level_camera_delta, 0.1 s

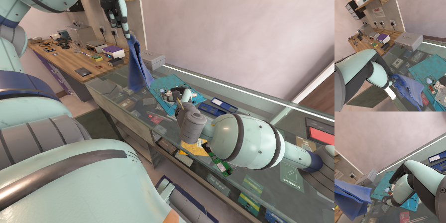R 4 277 372, -66 32 68, 72 0 69, 24, tips 15 20 124, 15 75 126, 7 43 74, -10 40 66. L -145 97 470, 12 99 7, 48 0 -88, 0, tips 16 -39 124, 16 -56 124, 6 -45 63, -10 -44 55. Camera 416, -1 72 69, 100 1 0

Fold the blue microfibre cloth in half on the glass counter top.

R500500500500500500499t500500500i500500500m500500500r500500500 L500500500500500500500t501486495i502514494m500500500r500501500
